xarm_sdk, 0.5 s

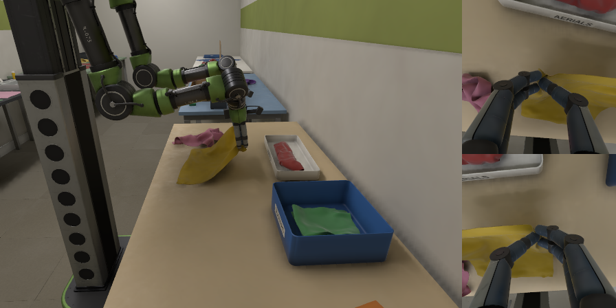R 528 -120 140, 14 0 -99, -1 -100 0, 0, tips 0 -7 145, 12 3 145, -12 3 146. L 527 117 140, 14 0 -99, 6 -100 1, 0, tips 0 8 145, 12 -4 146, -12 -5 146. Base. Camera 442 -1074 524, 5 91 -40, 100 -5 0
right.set_servo_cartesian([528.1, -120.3, 139.5, -179.8, -8.2, -0.9])
right.set_gripper_position(0)
right.move_thumb(0.0, -7.3, 144.8)
right.move_index(11.5, 2.5, 145.3)
right.move_middle(-11.5, 3.3, 145.8)
left.set_servo_cartesian([526.5, 117.0, 140.0, 179.5, -7.9, 3.7])
left.set_gripper_position(0)
left.move_thumb(0.0, 7.5, 144.9)
left.move_index(11.5, -4.3, 146.1)
left.move_middle(-11.5, -4.9, 145.7)
base.move(0.0, 0.0, 0.0)

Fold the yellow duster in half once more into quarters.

right.set_servo_cartesian([558.3, -122.2, 235.0, -179.9, -16.7, 0.1])
right.set_gripper_position(4)
right.move_thumb(0.0, 19.2, 128.5)
right.move_index(11.5, -16.4, 135.0)
right.move_middle(-11.5, -16.6, 134.8)
left.set_servo_cartesian([557.0, 114.7, 234.4, 179.6, -16.7, 1.1])
left.move_thumb(0.0, -19.8, 128.0)
left.move_index(11.5, 16.4, 133.9)
left.move_middle(-11.5, 15.4, 134.5)
base.move(-0.1, 0.2, 0.0)
